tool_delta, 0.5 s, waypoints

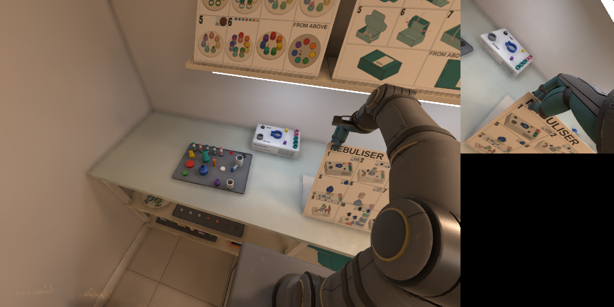R 346 404 386, -7 98 -20, 30 21 93, 0, tips 13 34 103, 21 43 105, 5 43 105. Base. Head 17 49. Camera 662, 0 75 66, 100 0 0

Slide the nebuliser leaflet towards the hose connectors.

R437473505499500500500t505533479i492480489m498484490
